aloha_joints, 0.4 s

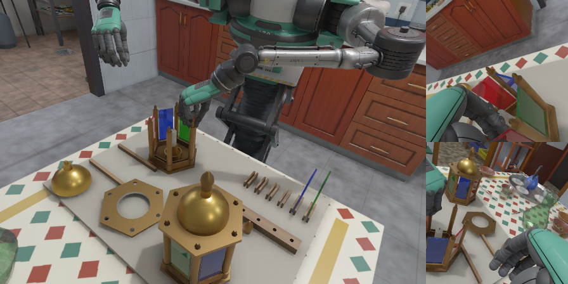R joints 44 99 -36 116 117 -46 -10, 453 -312 246, -2 27 -96, 89 44 10, 30, tips 15 24 124, 21 69 126, 4 69 125, -12 70 122, -28 72 109. L joints 94 29 -96 98 84 -45 0, 489 -63 141, 3 -2 -100, -35 94 -3, 0, tips 15 -41 125, 23 -54 125, 7 -54 126, -10 -43 56, -22 -41 51. Torso joints 229. Base. Camera 1015 194 515, -75 -28 -60, -41 91 10
[1.646, 0.509, -1.668, 1.714, 1.470, -0.778, 0.008, 0.00, 0.015, -0.041, 0.125, 0.023, -0.054, 0.125, 0.007, -0.054, 0.126, -0.010, -0.043, 0.056, -0.022, -0.041, 0.051, 0.771, 1.725, -0.628, 2.032, 2.048, -0.807, -0.168, 0.31, 0.015, 0.024, 0.124, 0.021, 0.069, 0.126, 0.004, 0.069, 0.125, -0.012, 0.070, 0.122, -0.028, 0.072, 0.109, 0.229, 0.000, 0.000, 0.000]

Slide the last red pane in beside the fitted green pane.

[1.645, 0.508, -1.670, 1.714, 1.469, -0.778, 0.008, 0.04, 0.015, -0.038, 0.125, 0.024, -0.057, 0.126, 0.007, -0.057, 0.126, -0.010, -0.042, 0.056, -0.021, -0.041, 0.052, 0.771, 1.724, -0.627, 2.031, 2.048, -0.808, -0.168, 0.31, 0.015, 0.025, 0.124, 0.021, 0.069, 0.126, 0.004, 0.069, 0.125, -0.012, 0.071, 0.122, -0.028, 0.072, 0.109, 0.229, 0.000, 0.000, 0.000]
